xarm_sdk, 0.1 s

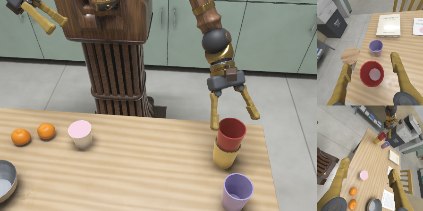R 404 -40 363, 18 75 -64, 92 10 38, 100. L 575 449 214, 68 29 -67, 39 -92 0, 100. Camera 1069 298 785, -68 -6 -73, -9 100 0
right.set_servo_cartesian([403.6, -40.3, 362.9, 148.9, -42.0, 118.3])
right.set_gripper_position(850)
left.set_servo_cartesian([575.2, 448.8, 214.3, -179.9, -47.6, 23.1])
left.set_gripper_position(847)

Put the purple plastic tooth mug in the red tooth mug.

right.set_servo_cartesian([403.7, -40.5, 362.7, 148.9, -42.0, 118.4])
left.set_servo_cartesian([615.2, 446.1, 219.7, -179.8, -48.7, 34.6])
